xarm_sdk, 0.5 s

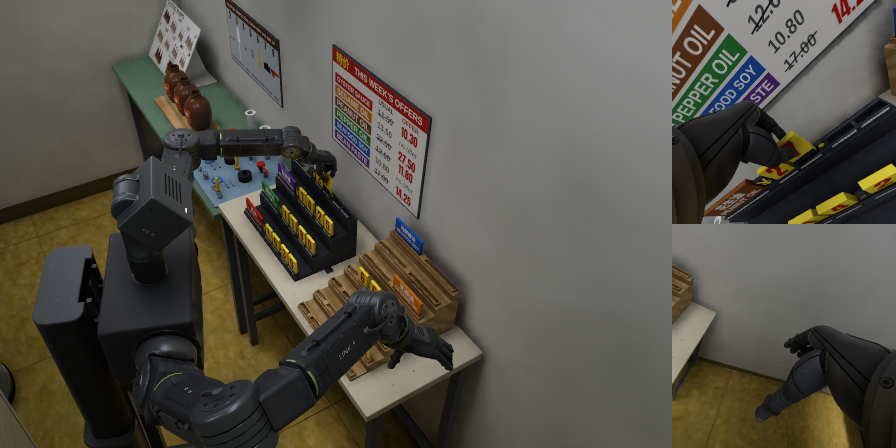R 528 -226 406, 0 0 -100, 100 0 0, 81, tips 13 -10 103, 18 89 104, 3 90 105, -11 90 102, -24 88 86. L 499 578 223, 8 5 -100, -93 -37 -9, 0, tips 13 -32 104, 14 -50 105, 5 -37 59, -8 -34 52, -18 -34 47. Base. Camera 251 -849 1344, 14 73 -67, 98 -19 0
right.set_servo_cartesian([527.7, -225.9, 405.9, -180.0, 0.0, 90.0])
right.set_gripper_position(850)
right.move_thumb(12.5, -10.3, 103.3)
right.move_index(17.7, 89.0, 104.3)
right.move_middle(3.3, 89.6, 105.3)
right.move_ring(-10.5, 89.9, 102.2)
right.move_little(-23.7, 87.8, 85.8)
left.set_servo_cartesian([498.9, 577.8, 223.2, -174.6, 0.7, -68.4])
left.set_gripper_position(0)
left.move_thumb(12.9, -32.3, 104.1)
left.move_index(13.7, -49.9, 105.3)
left.move_middle(5.4, -37.1, 58.9)
left.move_ring(-8.2, -33.7, 52.4)
left.move_little(-17.9, -33.8, 47.0)
base.move(0.0, 0.0, 0.0)

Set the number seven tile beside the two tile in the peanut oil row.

right.set_servo_cartesian([527.8, -225.9, 405.9, -179.9, -0.1, 90.0])
left.set_servo_cartesian([498.9, 577.1, 210.8, -173.5, 0.8, -68.4])
left.move_thumb(12.9, -34.9, 103.5)
left.move_index(14.1, -47.0, 104.6)
left.move_middle(5.4, -37.0, 59.3)
left.move_ring(-8.2, -33.8, 52.8)
left.move_little(-17.7, -33.8, 46.9)
base.move(-0.1, 0.1, 0.0)
